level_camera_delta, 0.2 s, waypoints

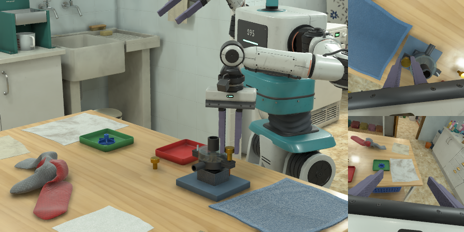R -18 274 2242, -75 54 -38, -50 -10 86, 128. L 147 535 1474, 0 100 0, -98 0 20, 26. Base. Camera 668, 0 29 96, 100 1 0

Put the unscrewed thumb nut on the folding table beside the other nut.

R500500500 L501498501500441500492 B500500500
